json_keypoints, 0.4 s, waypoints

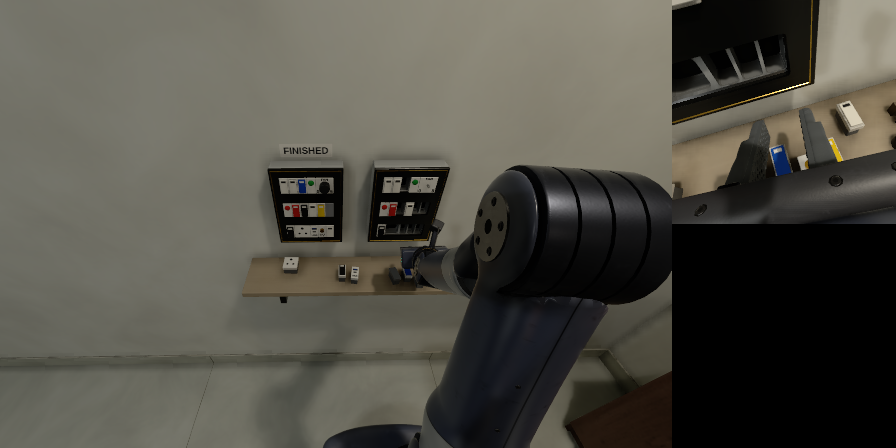R 549 -90 925, 81 -17 -56, -11 -98 14, 31. Base. Camera 26 152 1459, 77 -1 -64, -2 -100 0
{"arm": {"points": [451.9, -70.3, 992.4, 551.8, -65.3, 921.5, 546.3, -115.5, 928.5]}, "base": [0.0, 0.0, 0.000]}

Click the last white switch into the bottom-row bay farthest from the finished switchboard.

{"arm": {"points": [508.0, -151.5, 1000.5, 566.9, -132.8, 894.5, 565.3, -183.8, 897.0]}, "base": [0.1, 0.0, 0.000]}
